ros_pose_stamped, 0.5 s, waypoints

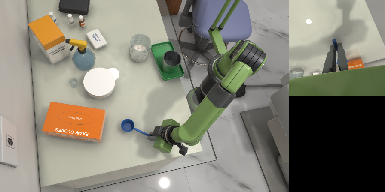R 404 220 0, 35 -24 -90, 57 82 0, 8. Camera 575 398 927, -19 -35 -92, -97 22 11
pose: {position: {x: 0.4040, y: 0.2200, z: 0.0001}, orientation: {x: 0.292, y: 0.931, z: -0.066, w: 0.209}}
gripper: {position: 0.0077}

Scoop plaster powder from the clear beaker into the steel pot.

pose: {position: {x: 0.4038, y: 0.2186, z: 0.0191}, orientation: {x: 0.297, y: 0.930, z: -0.064, w: 0.205}}
gripper: {position: 0.0000}
